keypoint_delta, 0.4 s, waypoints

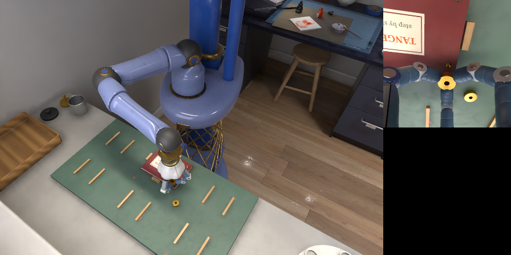R -64 907 534, 1 100 0, 55 0 -84, 18, tips 0 -17 131, 15 8 131, -15 8 131. Base. Camera 949, 0 75 66, 100 0 0

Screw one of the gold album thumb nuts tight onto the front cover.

R508502513508499487492499511t500505497i491496495m508496495 B500500500
